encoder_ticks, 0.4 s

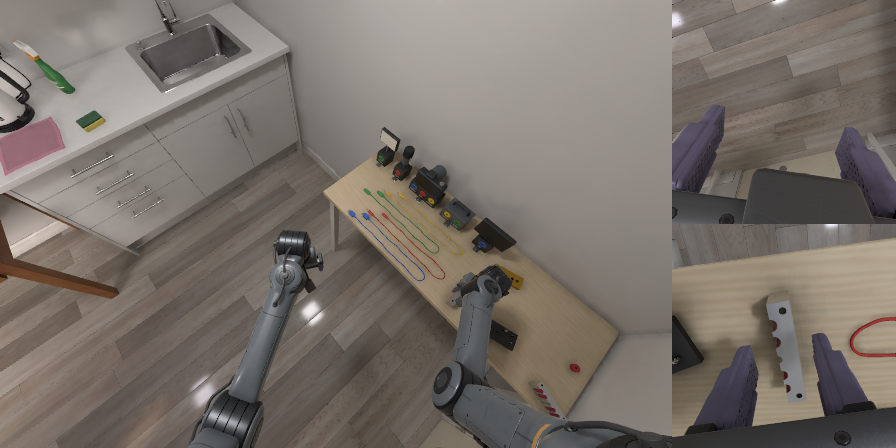R joints 5 -5 48 74 23 -71 -11, 298 -494 86, 0 0 -100, 85 52 0, 46. L joints 12 -6 -29 82 11 -96 18, 462 35 245, 0 0 -100, 0 -100 0, 94. Torso joints 786. Base. Camera 220 -13 1038, 42 -9 -90, -22 -98 0
2100,1989,2597,2886,2306,1235,1922,46,2190,1984,1722,2985,2176,955,2252,94,786,0,0,2048

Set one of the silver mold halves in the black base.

2107,1991,2605,2861,2298,1253,1925,46,2190,1984,1721,2985,2176,955,2252,94,786,0,0,2048
